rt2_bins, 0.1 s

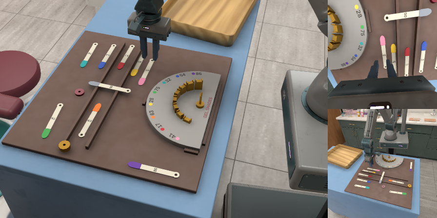R 560 -129 951, -1 1 -100, 99 -17 -2, 22. Camera 401 771 1657, 9 -69 -71, -99 -14 2

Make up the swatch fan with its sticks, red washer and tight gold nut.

0 129 128 124 128 127 128 204
